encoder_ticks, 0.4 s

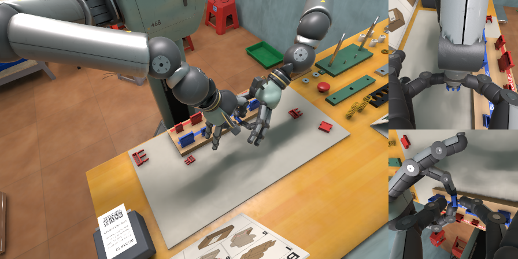R joints 116 32 -118 105 -37 24 -96, 533 -1 153, 0 53 -85, 0 -85 -53, 18, tips 0 -19 145, 23 103 129, 0 17 147, -23 101 131. L joints 82 47 -88 106 -39 20 155, 534 5 132, 2 -81 -58, -100 -1 -1, 17, tips 0 20 128, 23 -77 145, 0 -15 130, -23 -78 145. Torso joints 655. Base. Camera 841 -244 646, -56 20 -80, 48 87 -12
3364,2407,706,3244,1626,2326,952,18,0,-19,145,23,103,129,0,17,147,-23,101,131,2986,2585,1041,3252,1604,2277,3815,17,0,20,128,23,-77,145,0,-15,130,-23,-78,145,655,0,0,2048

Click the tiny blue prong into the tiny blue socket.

3355,2400,705,3242,1630,2316,950,9,0,-15,145,23,102,129,0,12,147,-23,103,129,2986,2585,1041,3253,1604,2277,3815,2,0,16,126,23,-78,145,0,-6,125,-23,-78,145,656,0,0,2048
